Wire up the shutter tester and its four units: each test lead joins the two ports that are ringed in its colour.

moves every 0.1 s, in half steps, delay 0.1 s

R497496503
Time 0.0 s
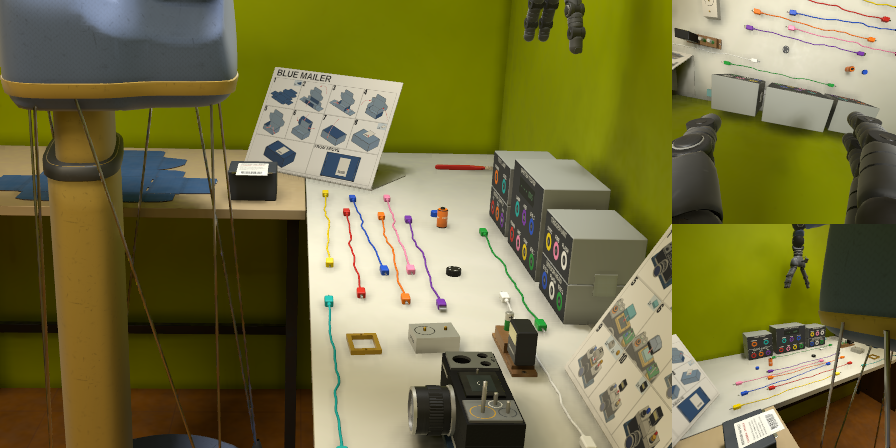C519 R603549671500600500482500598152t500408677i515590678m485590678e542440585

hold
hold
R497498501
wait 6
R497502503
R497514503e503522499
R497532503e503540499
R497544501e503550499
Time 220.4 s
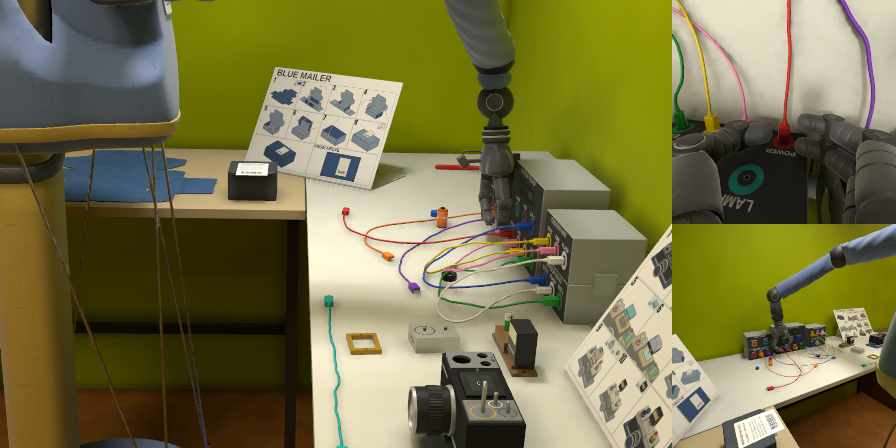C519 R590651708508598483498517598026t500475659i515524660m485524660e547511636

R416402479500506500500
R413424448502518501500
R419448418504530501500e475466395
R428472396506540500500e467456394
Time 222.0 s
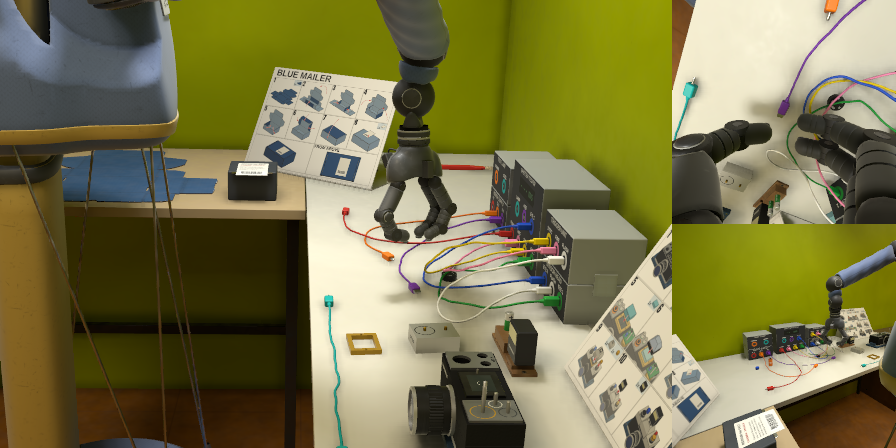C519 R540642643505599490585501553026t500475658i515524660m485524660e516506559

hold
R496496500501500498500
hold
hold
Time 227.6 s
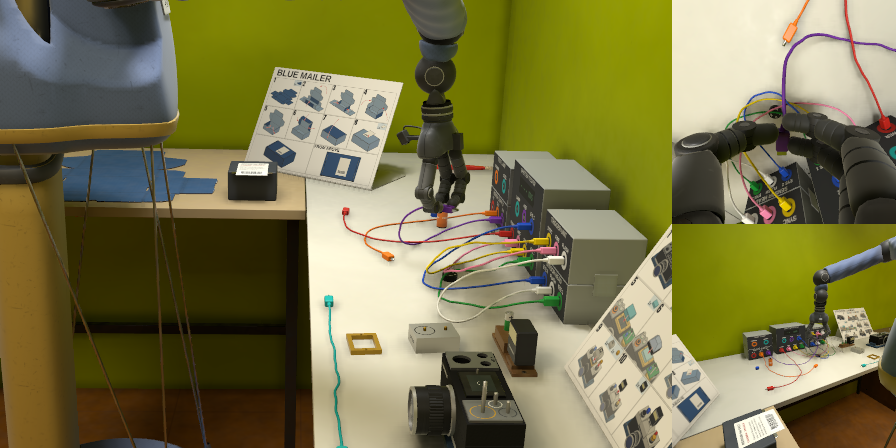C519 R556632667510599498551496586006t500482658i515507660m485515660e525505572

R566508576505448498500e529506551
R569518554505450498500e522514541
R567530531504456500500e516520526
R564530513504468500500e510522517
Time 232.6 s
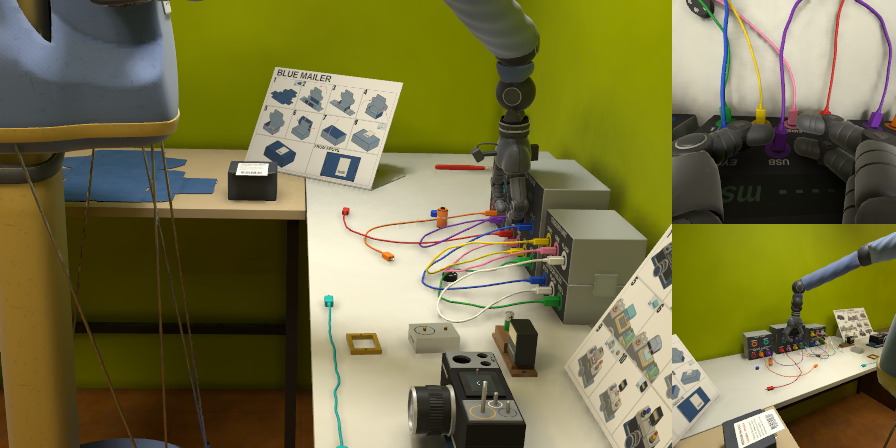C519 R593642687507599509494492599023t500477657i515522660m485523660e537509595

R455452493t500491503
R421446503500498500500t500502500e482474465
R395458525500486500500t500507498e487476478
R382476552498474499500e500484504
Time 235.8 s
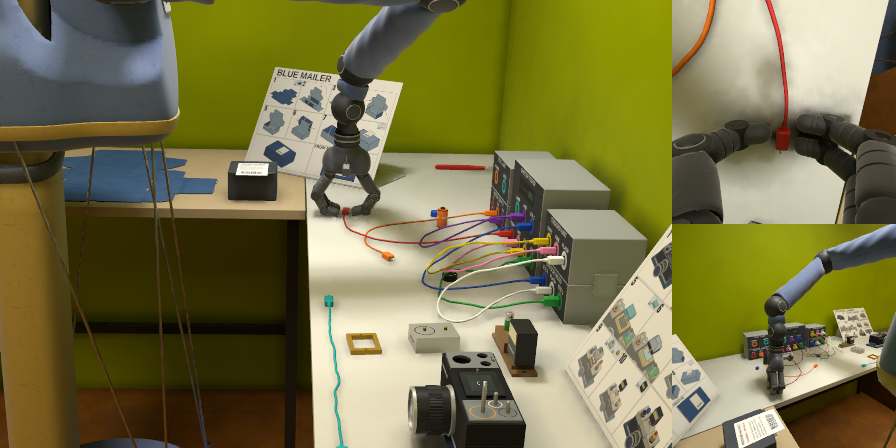C519 R509665757501599511400500507026t500475659i515523659m485523660e546522663

Ri500501502
R500502500
Rt500503500i500498502m500496500
R497502501t500505500i500497502
Rm500495500
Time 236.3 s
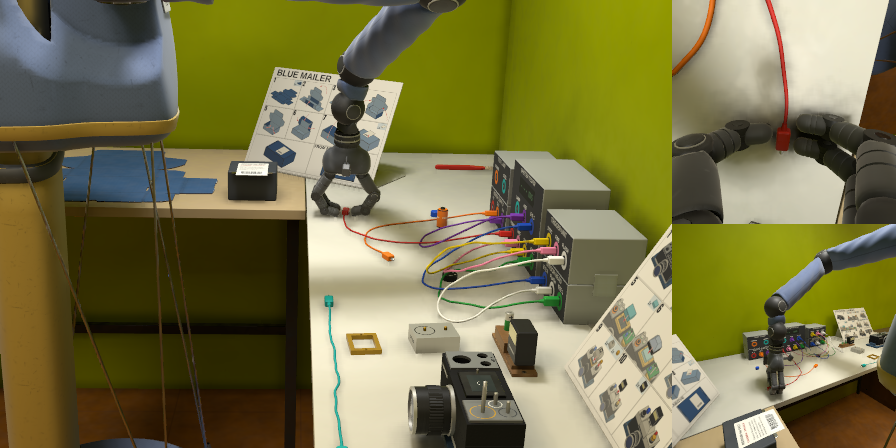C519 R509665757501599511400500508023t500476658i515522658m485521660e546522663

Rt500504500i500497502m500495500
R499500502i500497502m500495500
Rt500503500i500497502m500495500
Rt500498500i500497502m500501500
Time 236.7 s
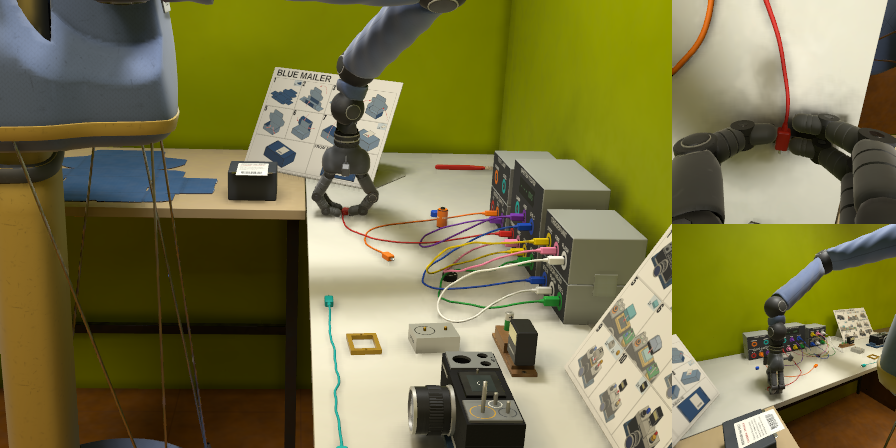C519 R509665757501599511400500508013t500481658i515517658m485516660e546522664

Ri500497502
Ri500497501
Ri500497501
Ri500497501
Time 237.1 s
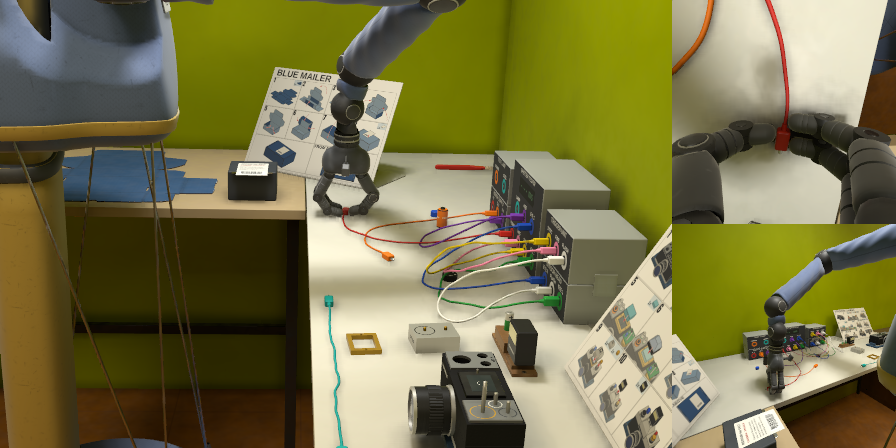C519 R509665757501599511400500508014t500479658i515513659m485517660e546522664

Ri500497501
Ri500497502
Ri500497502
Ri500497501
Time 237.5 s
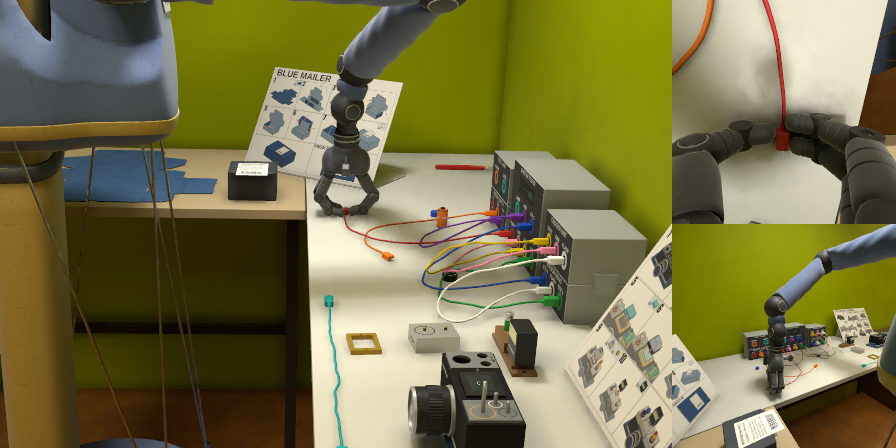C519 R509665757501599511400500508012t500479658i515510658m485517660e546522664

Ri500497501
Ri500496501
hold
Rt500504499i500500501m500498499
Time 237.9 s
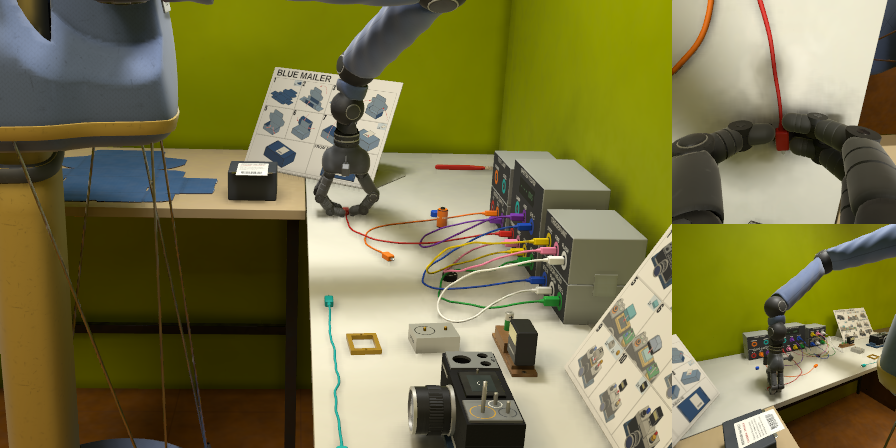C519 R509665757501599511400500508011t500478658i515507659m485517660e546522664

Rt500510496i500496498m500493497
Rt500515493i500492495m500489495
Rt500516492i500490494m500488494
Rm500488494
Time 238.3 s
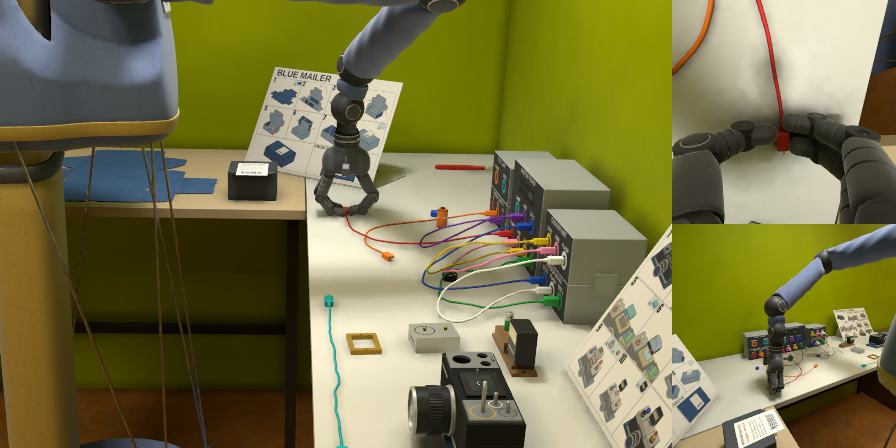C519 R509665757501599511400500508007t500481658i515507659m485516659e546522664

hold
Ri500489495
hold
hold
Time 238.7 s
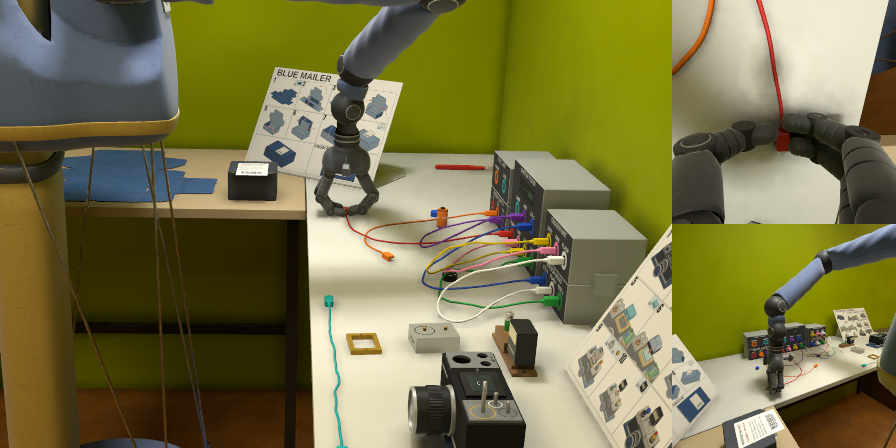C519 R509665757501599511400500508007t500482658i515507659m485516659e546522663

Rt500518490i500487493m500486493
Rt500525483i500480488m500479488
Rt500526481i500479486m500478487
Rt500527481m500478487
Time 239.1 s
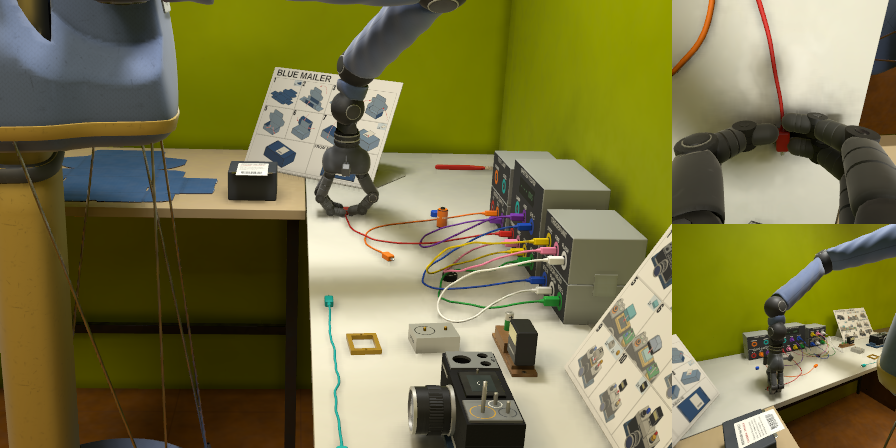C519 R509665757501599511400500508006t500483658i515507658m485515659e546522663

Ri500479487
hold
R497498501t500526482i500479488m500479488
R497490501t500523485i500481490m500481490
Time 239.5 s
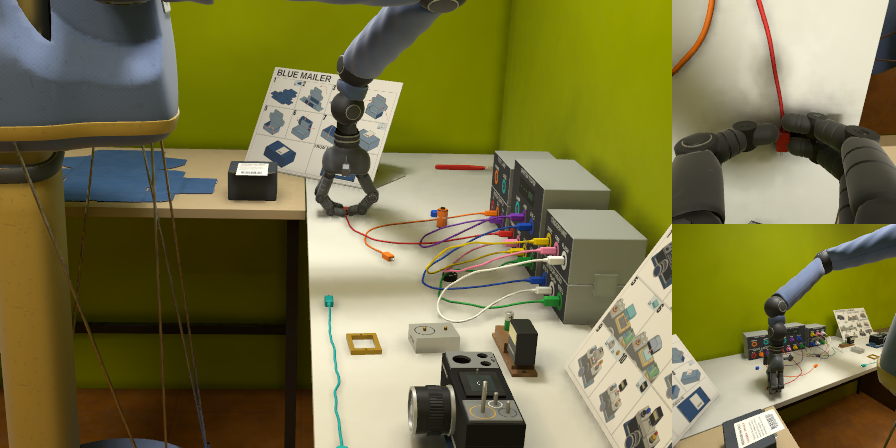C519 R509665757501599511400500507005t500483658i515507658m485515659e546522663

R499478502t500521487i500483491m500483492
R509456506501506498500t500518489i500485492m500485493e501468496
R522440509499516497500t500516491i500487493m500487494
R545440518497534497500t500514492i500489494m500489494
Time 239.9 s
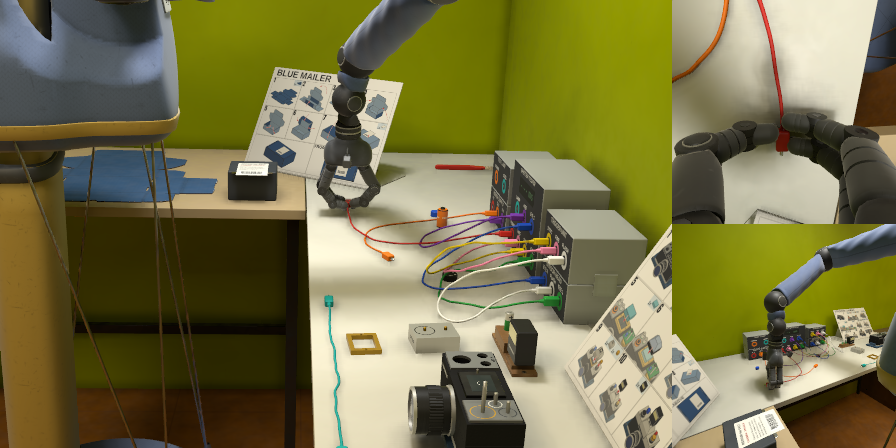C519 R511658757502599511401501511006t500483659i515506660m485515660e546518663

R568448525498548495500t500513493m500489495
R578456527497554492500t500515492i500488494m500488494e496476520
R580462526495554491500t500516490i500487493m500487493e495476528
R580472521494554493500t500517489i500486492m500486492e495486528
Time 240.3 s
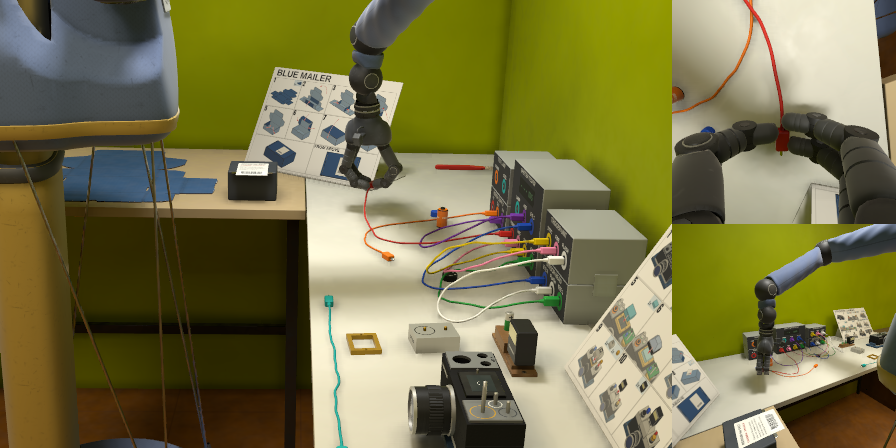C519 R524649761508599508409504541006t500482659i515507660m485515661e546511665

R578482514494554493500t500516491i500487493m500487494
R578494510494554493500t500514492i500489494m500488494
R580504504493554495500
R582512499491554494500m500489494
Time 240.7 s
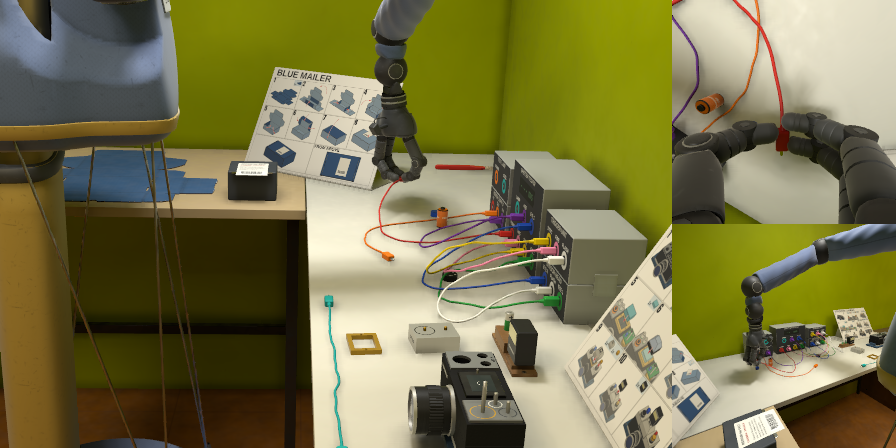C519 R545645765514599498437511577006t500482659i515506660m485515661e545510671

R583518497491554494500t500515491i500488493m500488493e493524538
R581522496493554495500t500516490i500487493m500487493
R581526492493552497500t500517490m500486493e490522546
R574526487493542497500e489508549
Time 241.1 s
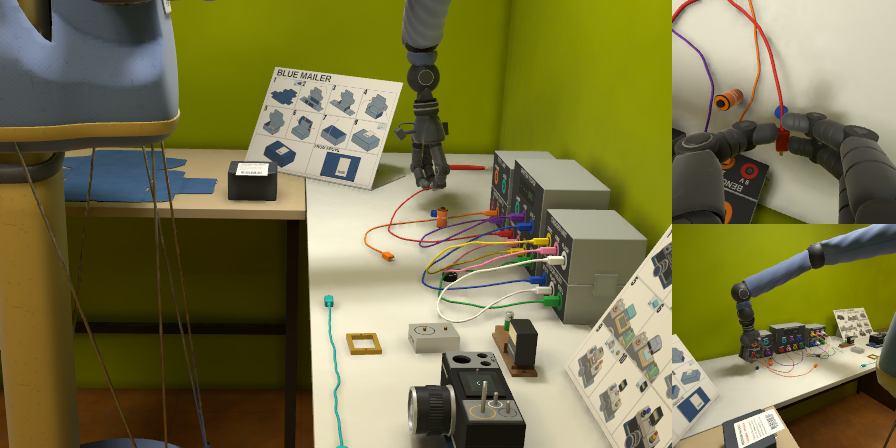C519 R563650763513598486474517595006t500482659i515506660m485515661e544516678

R569522485494530498500e492516536
R559522483496518499500e496528522
R549522481499510497500t500516491i500488493m500487493
R537516483t500514492i500489494m500488494
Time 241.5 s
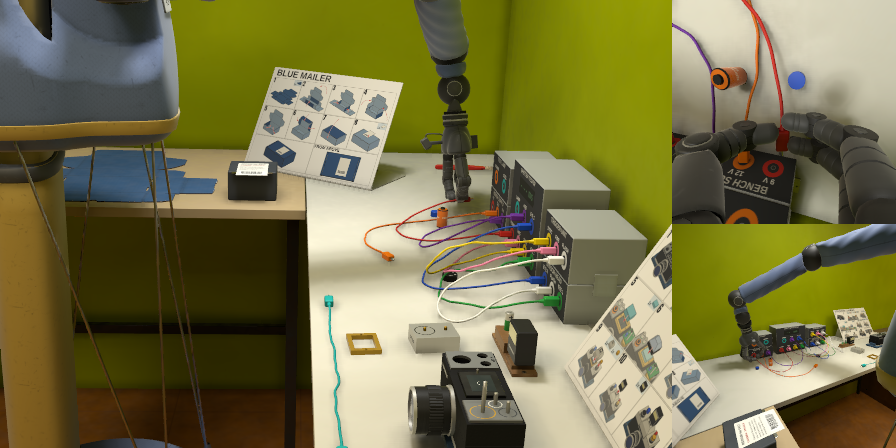C519 R579656759510597480495521598006t500482660i515506660m485515661e542519685

R525514486t500513493i500490495m500489495
R513504494
R503500499500500500500
hold
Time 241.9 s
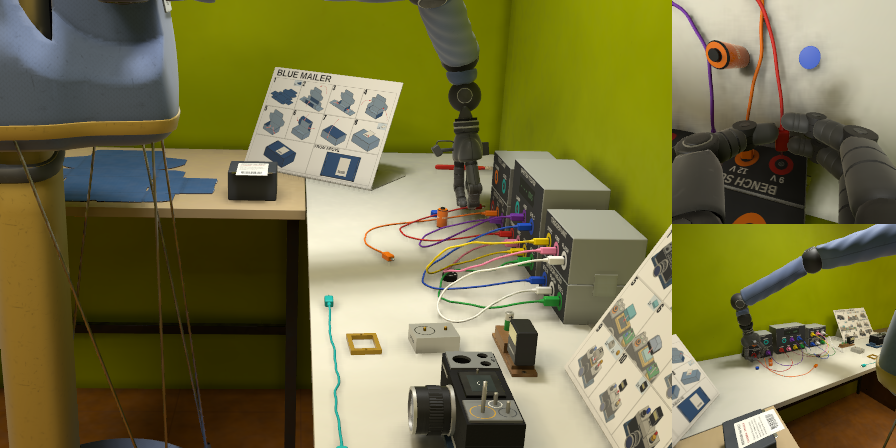C519 R584658757510597480496520598006t500482660i515506660m485515661e542522685

hold
R506496502500502500500
R516496504499504502500
R516498504499504502500
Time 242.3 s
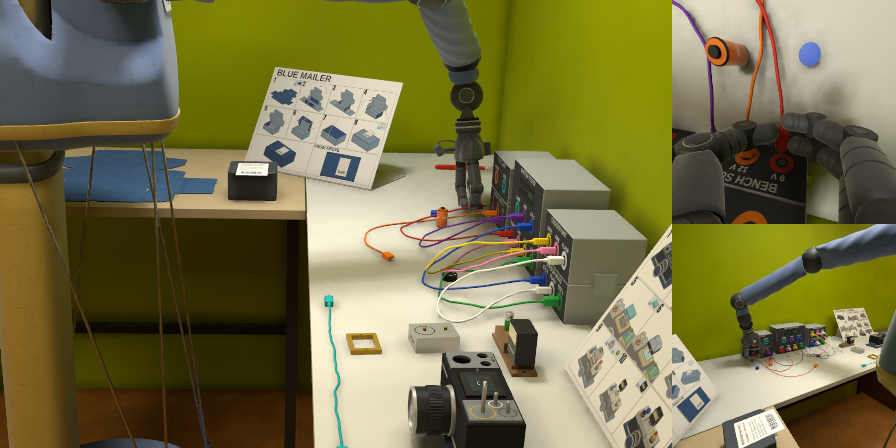C519 R585658757509598480497520598006t500482660i515506660m485515661e542522685

R510500502
R506500500
R506500500
R508498501
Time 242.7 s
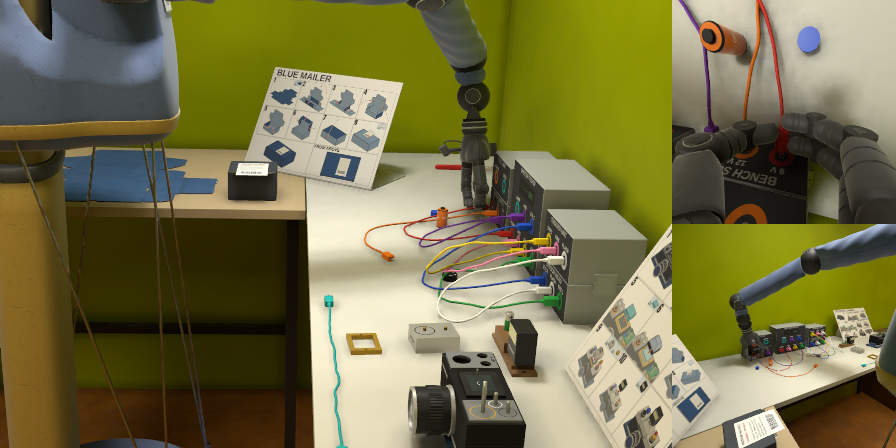C519 R588659757508598480498521598006t500482660i515506660m485515661e541523687

R510498502
Rt500514492i500490494m500489494
Rt500515491i500488493m500487493
Rt500517490m500486493
Rt500517489i500487492m500486492
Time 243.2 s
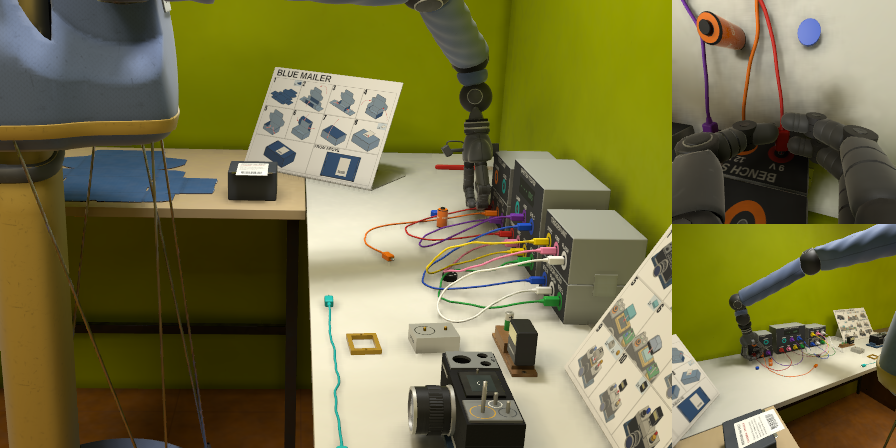C519 R589659757508598480498521598006t500482660i515506661m485515661e541524688

R504496500t500520487i500484490m500483490
R509496499t500528479i500478484m500477485
R514496502t500529478i500477484m500476485
R521496502m500476485
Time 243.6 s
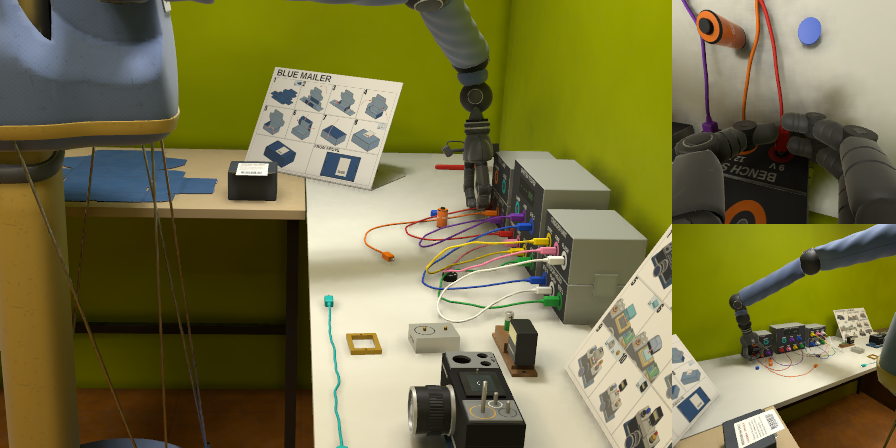C519 R589659757508598480498521598005t500482660i515506660m485515661e541524688

R522494500
R519496501
R519496501
hold
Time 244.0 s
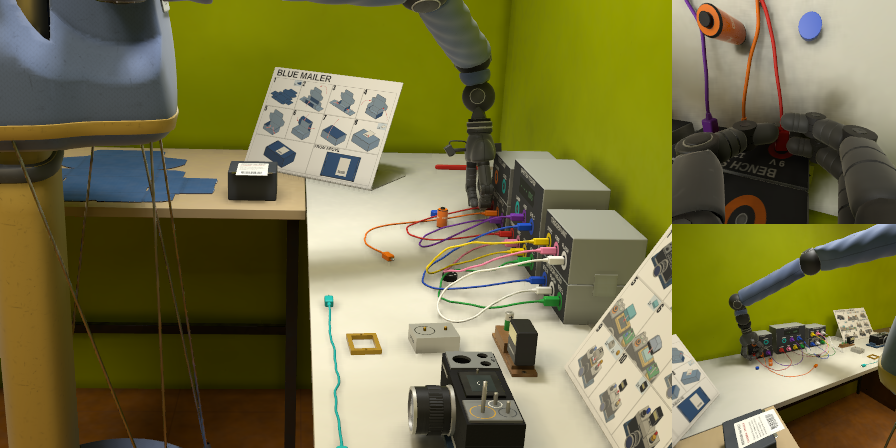C519 R590659757508598479497521598005t500482660i515505660m485514661e541525689

hold
R506496500
R498496499
R496496500
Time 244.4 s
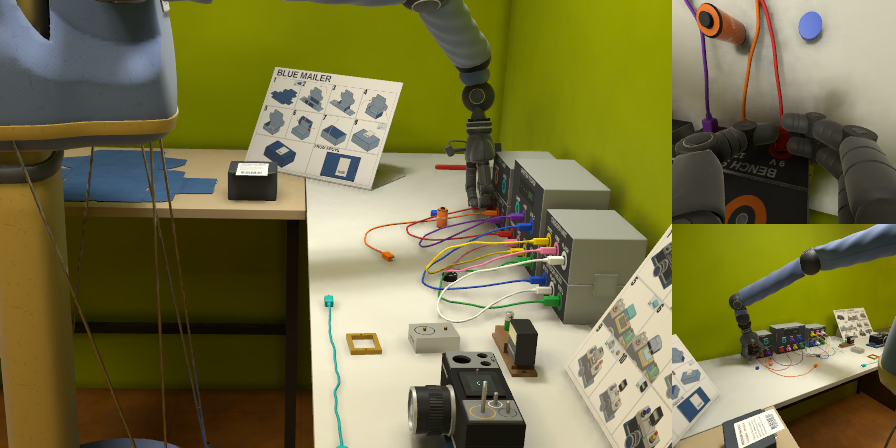C519 R590659757508598480497521598005t500483660i515506660m485514661e541525689

hold
hold
Rt500527480i500480486m500478486
R498496499t500514490i500494494m500490493
Rt500499498i500511499m500503498
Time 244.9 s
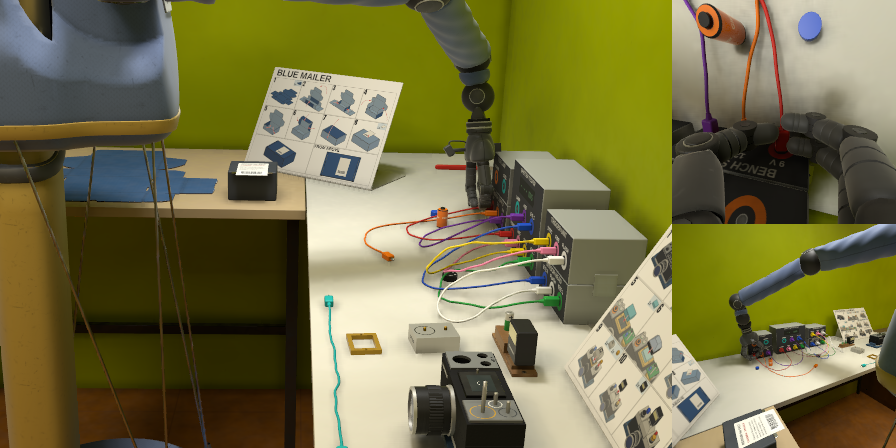C519 R590659757508598480498521598005t500483660i515506660m485514661e541524688

Rt500493500i500517500m500508499
Rt500492501i500517501m500508500
Rt500493500i500510501m500506500
Rt500498499i500503500m500502500
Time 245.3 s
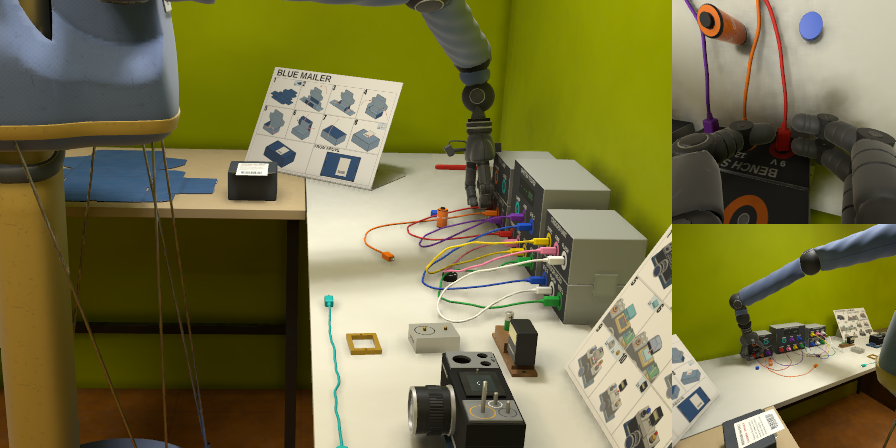C519 R590659757508598480498521598017t500479659i515517659m485520660e541524688

hold
Rt500501500i500499500m500499500
R497498501
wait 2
R496482505t500499500i500501500m500501500e497492512
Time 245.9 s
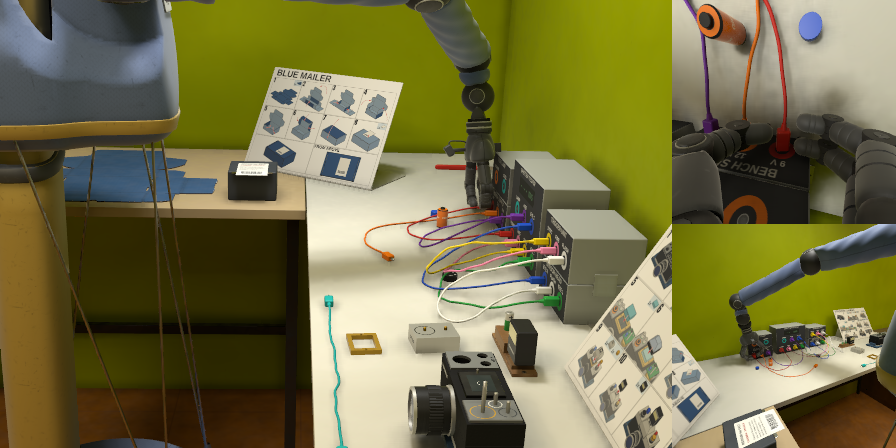C519 R590659757508598480498521598025t500476659i515523660m485523660e541524688

R489466506
R468450504
R442442498e505446483
R418442484500506500500e506428470
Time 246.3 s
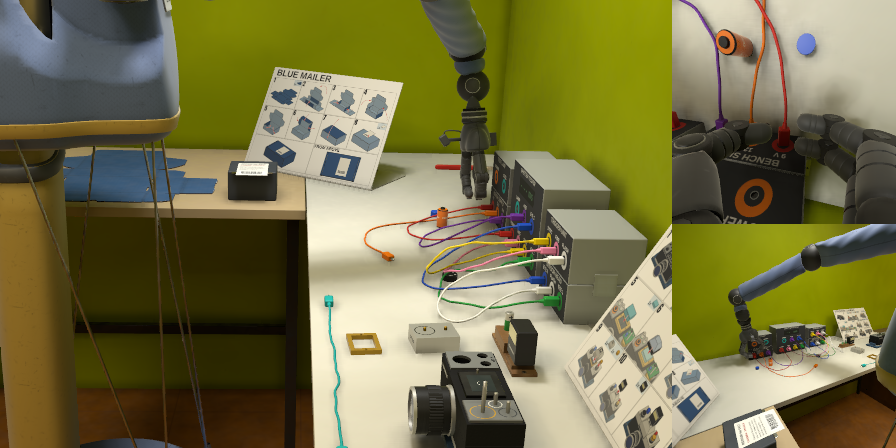C519 R586651758509598480498521598026t500475659i515524660m485524660e542519686

R400448464502514501500e510444448
R406464434504526501500e513448419
R420476410506536500500e514460400
R430488394506544500500e515482383
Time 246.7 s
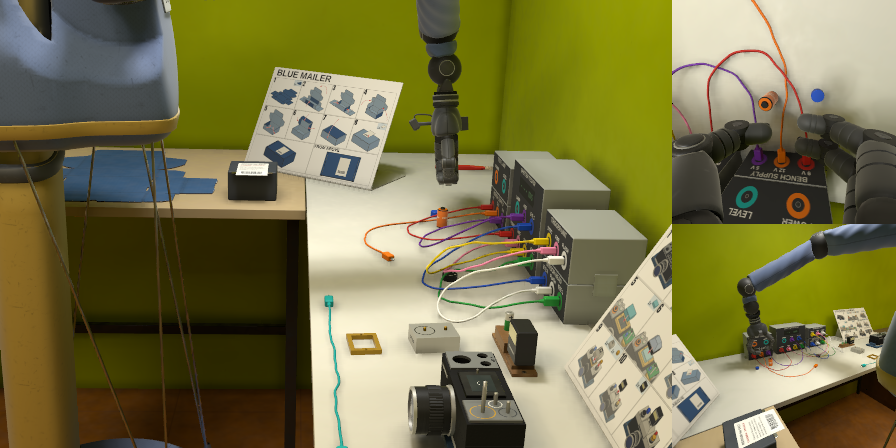C519 R566642747507598481512518598026t500475659i515524660m485524660e544504673

R434492390506546500500
R434494390507548499500
R434494391508548497500
R434492391506548496500e492508374
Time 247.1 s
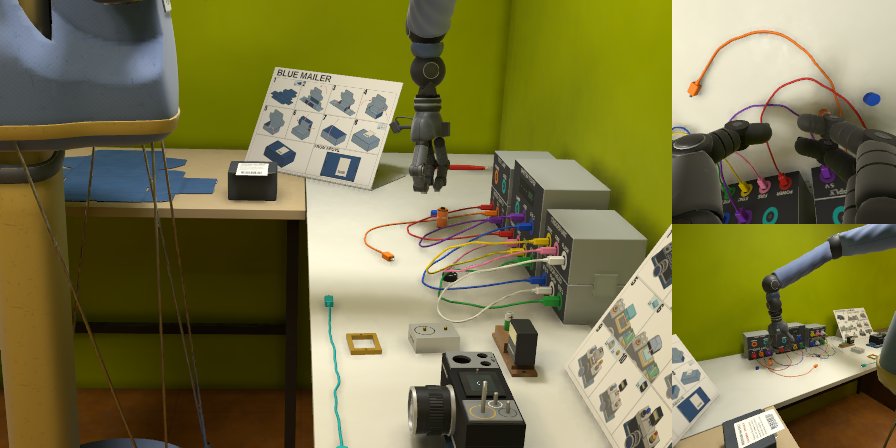C519 R554640726504599485541512590026t500475659i515524660m485524660e546501645

R434492390506548496500e485504377
R436494392504546495500e480506378
R437496393504546495500e475510380
R445504407502544494500e476514398
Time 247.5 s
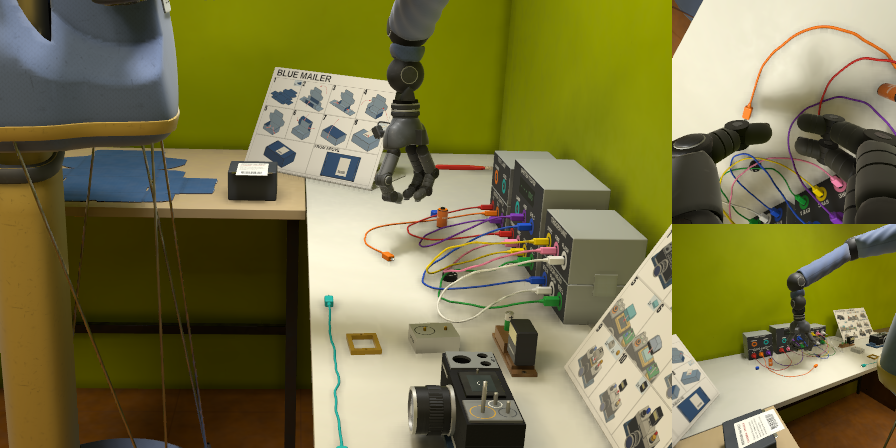C519 R538639699504599489574504567026t500475659i515524660m485524660e543502617

R454514426501540496500e479522423
R472524457501530498500e487526456
R487528484499520497500
R494518498
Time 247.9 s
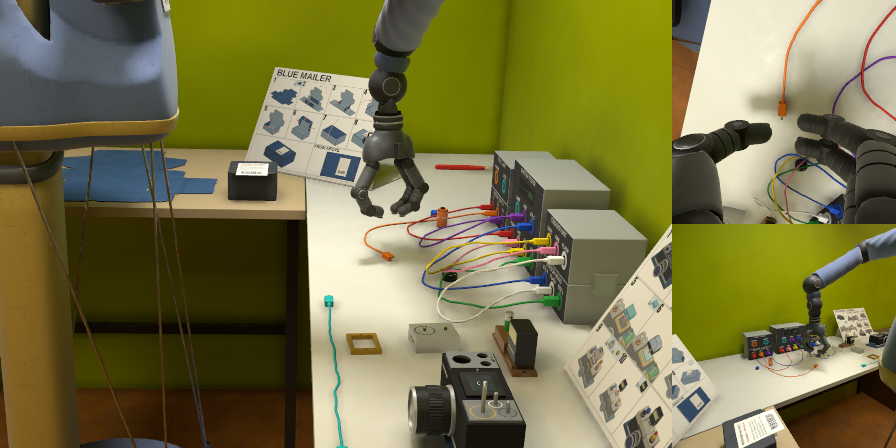C519 R530642685505599491588500547026t500475659i515524660m485524660e539505600

hold
R497496501500500500500
hold
R497500501
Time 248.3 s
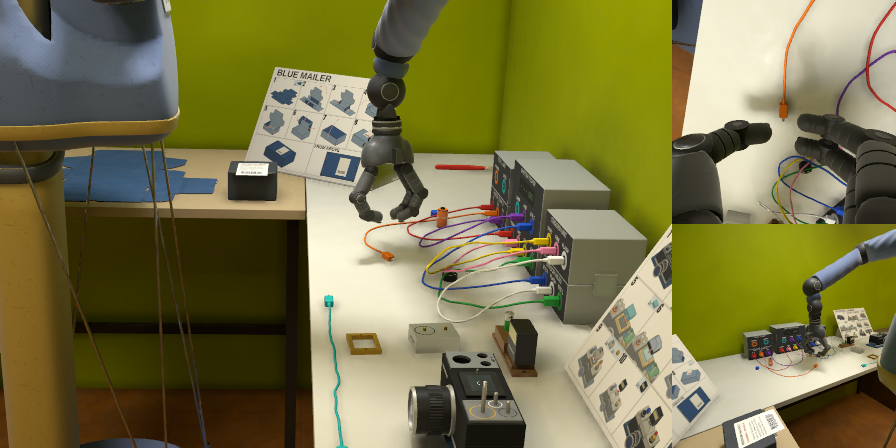C519 R530645684505599490590500543026t500475659i515524660m485524660e539507601

R497512501500498500500
R497528503500496500500
R497548503500492500500
R497562503500490500500e505546509
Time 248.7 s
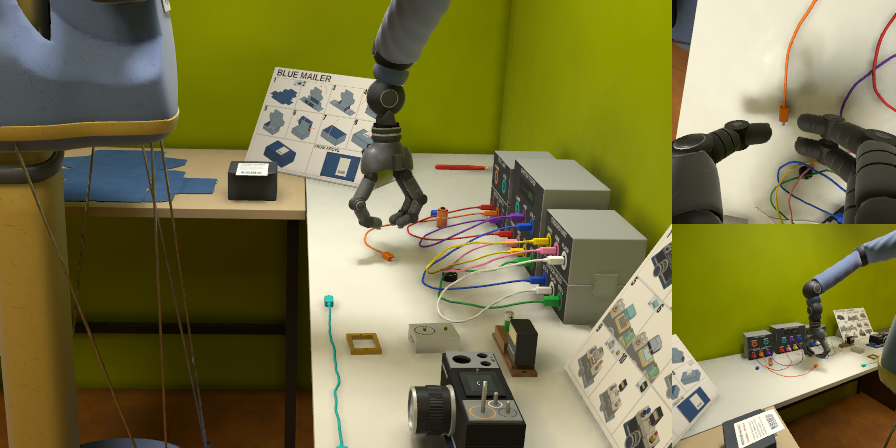C519 R530650685505599490589500545026t500475659i515524660m485524660e540510601

R497562503e505544509
R497552503501496498500
R496538500
R497524501
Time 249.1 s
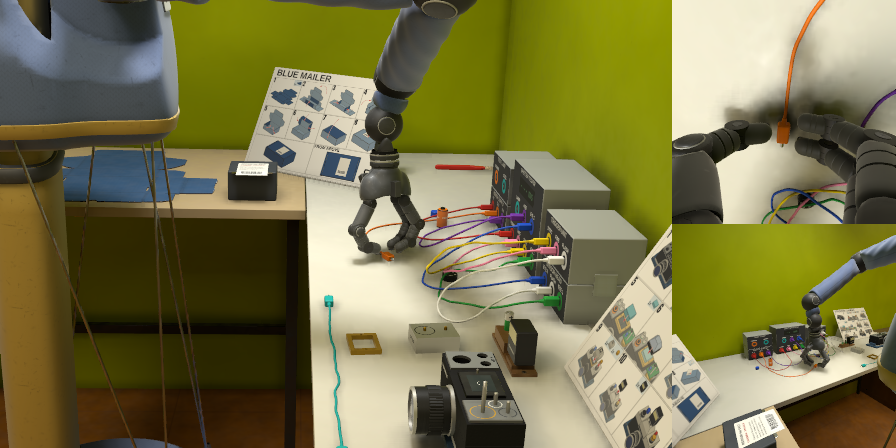C519 R530663685505599490587500549026t500475659i515524660m485524660e541519604

R497512501
hold
Ri500501502
hold
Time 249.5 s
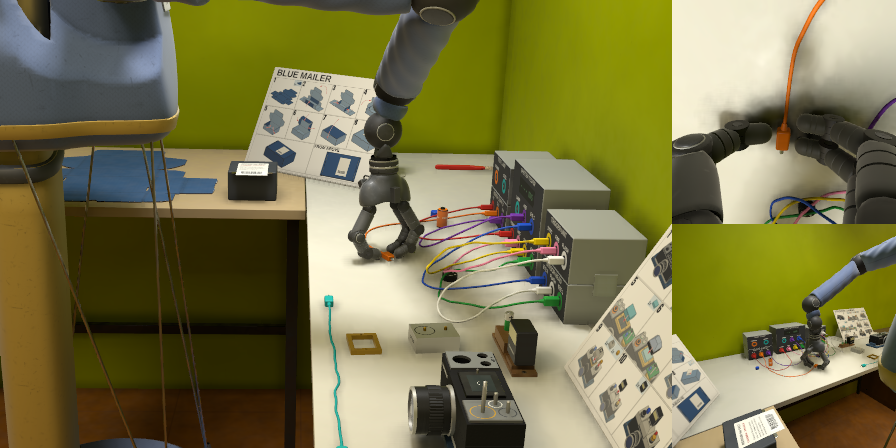C519 R530665685506599491587500549026t500475658i515523658m485524660e541522603

Rt500504500i500498502m500496500
R497500501t500505500i500497502m500495500
Rm500495500
Rt500503501i500497502m500495500
Rt500503501i500497502m500495500
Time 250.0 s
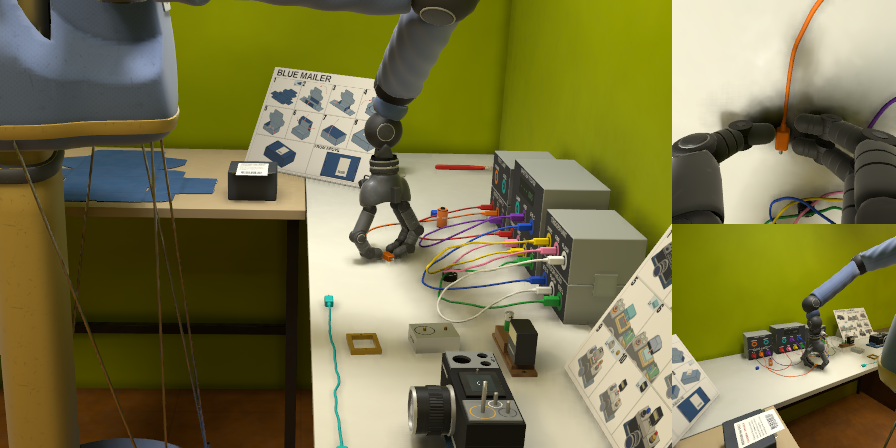C519 R530665685506599491587499549018t500479658i515520658m485519660e541522603

Ri500497501m500495500
Rt500498500i500497501m500498500
Ri500496501m500501500
hold
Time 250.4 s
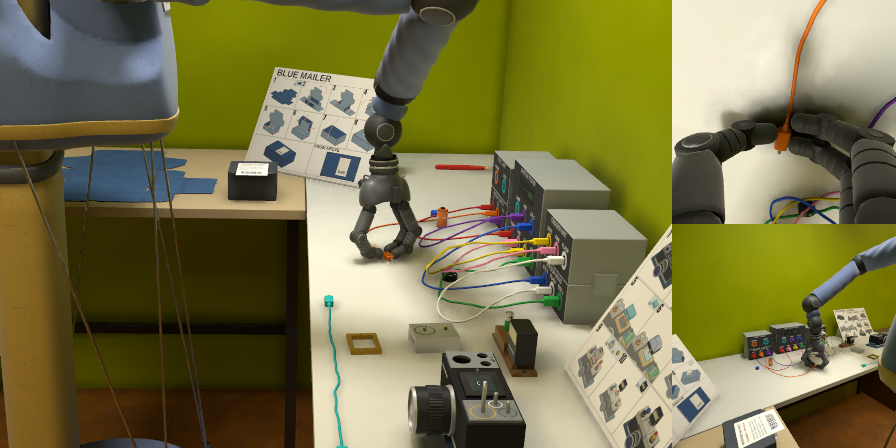C519 R530665685506599491587500549012t500481658i515516659m485516660e541522603

Ri500497502
Ri500497502
Ri500497502
Ri500497501
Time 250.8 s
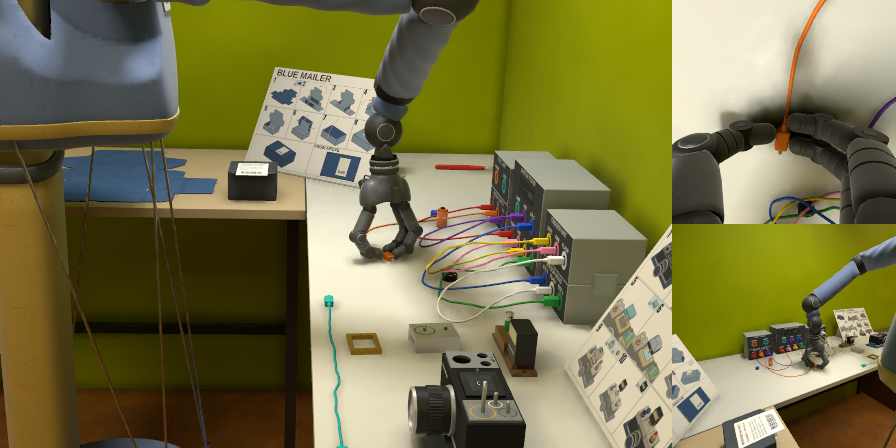C519 R530665685506599491587500549012t500480658i515512659m485517660e541522603

Ri500496501
hold
Ri500497501
Ri500496501
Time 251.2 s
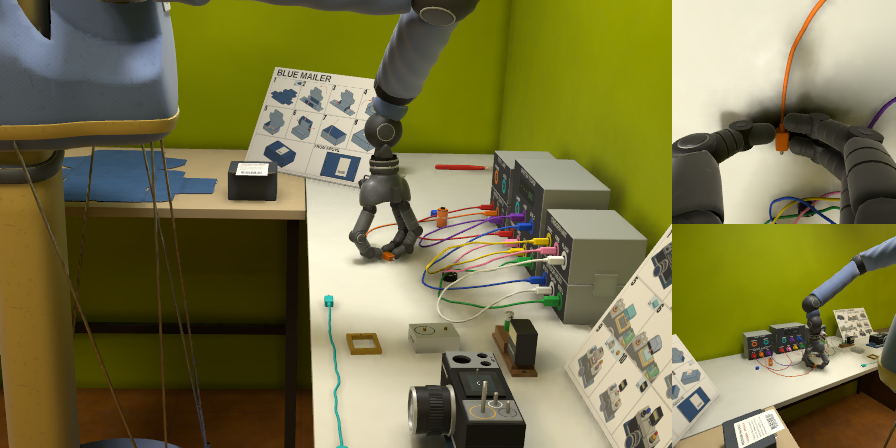C519 R530665685506599491587500549011t500479658i515508659m485517660e541522603

Rt500504499i500499500m500497499
Rt500510496i500496498m500493496
Rt500515493i500492495m500488494
Rt500515492i500490495m500487494
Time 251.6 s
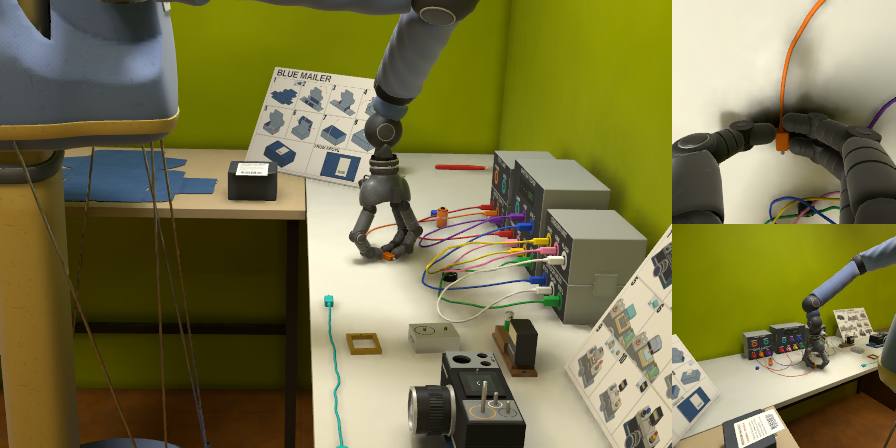C519 R530665685506599491587500549009t500481658i515507659m485516660e541522603

Ri500489495
Rt500514492
Rm500488494
hold
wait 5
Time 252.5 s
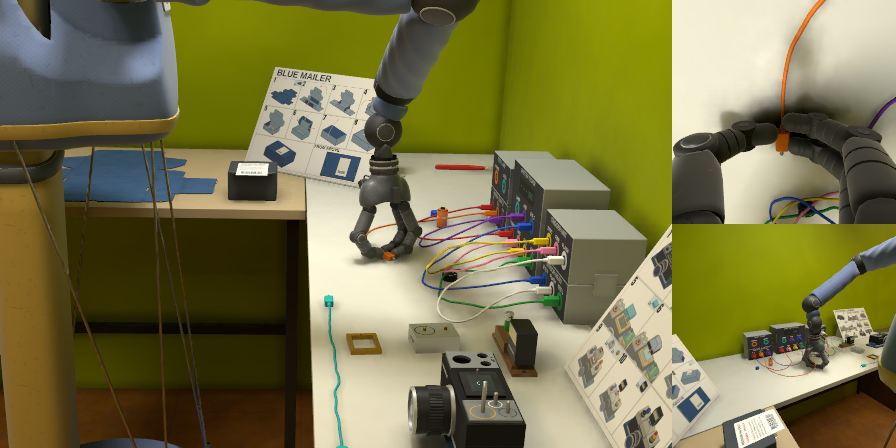C519 R530665685506599491587499549007t500482658i515508658m485515660e541522603

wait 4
R496490499
R497476503
R496456516500498500500t500514493e504468510
R495444535500494500500t500511495i500492496m500491496
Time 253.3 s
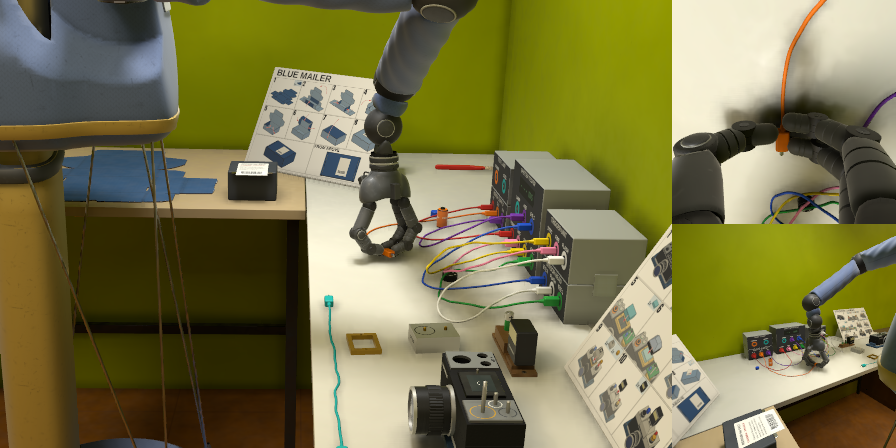C519 R530663685506599491587500549007t500482658i515507659m485515660e541521603

R491448570498486499500
R487458602498480499500
R486464620499476497500i500491496m500490495e523480608
R486464621501476498500e517478613
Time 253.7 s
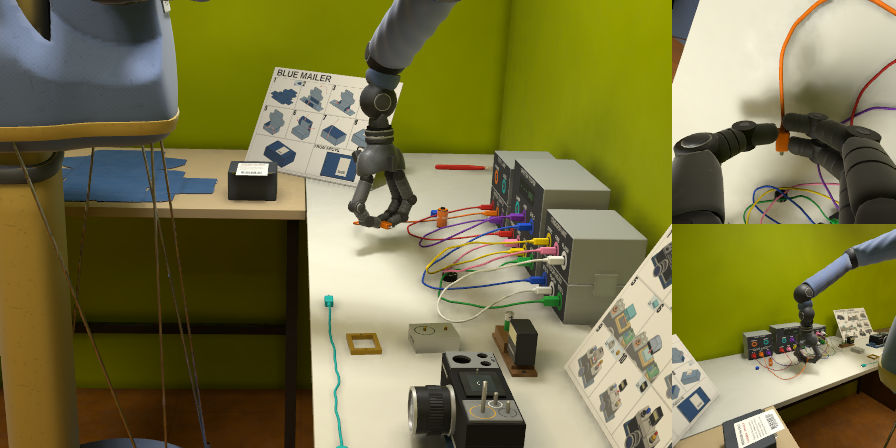C519 R528652702507599491580499559007t500482658i515508660m485515660e544514617

R486464621501476498500e512482610
R485466619501474498500e506486608
R486464621501476498500e502484602
R486464621501476498500e497484604
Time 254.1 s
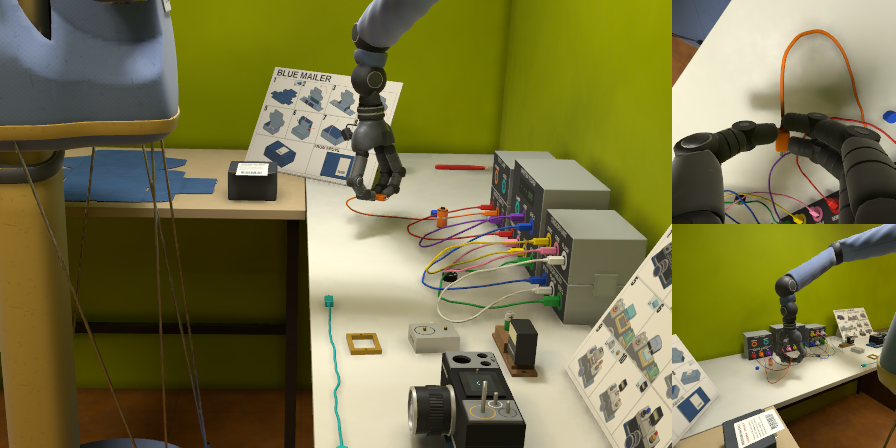C519 R525644729510599493568498574007t500482659i515507660m485515660e547509642

R486464621501476498500e493480598
R486466621503476499500e488486599
R484466621503476499500e485488595
R486464620503474497500e481482591
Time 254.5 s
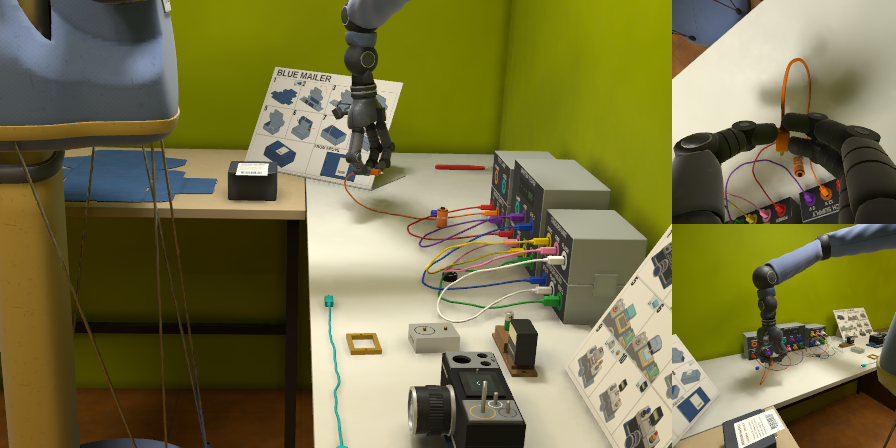C519 R523637756512599495553497585007t500482659i515507660m485515660e545504666

R485468619503474499500t500512494i500491495m500489495e476486592
R490464617503476499500m500490495e474486586
R513466607503472499500e477484568
R537474584503470499500m500489495
